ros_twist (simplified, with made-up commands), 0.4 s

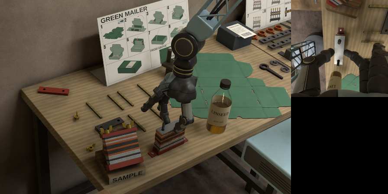R 415 288 102, -6 11 -99, 100 1 -6, 28, tips 0 -28 176, 30 108 171, 0 23 177, -30 96 176. Base. Camera -396 1070 1030, 62 -51 -60, -58 -81 8

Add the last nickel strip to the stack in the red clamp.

twist: {linear: {x: 0.000, y: 0.000, z: 0.027}, angular: {x: 0.00, y: 0.00, z: 0.00}}
gripper: {position: 0.035}
thumb: {thumb_x: 0.000, thumb_y: -0.007, thumb_z: 0.000}
index: {index_x: 0.000, index_y: 0.017, index_z: -0.013}
middle: {middle_x: 0.000, middle_y: 0.013, middle_z: 0.001}
ring: {ring_x: 0.000, ring_y: 0.029, ring_z: -0.015}
cmd_vel: {linear: {x: 0.000, y: 0.000}, angular: {z: 0.000}}
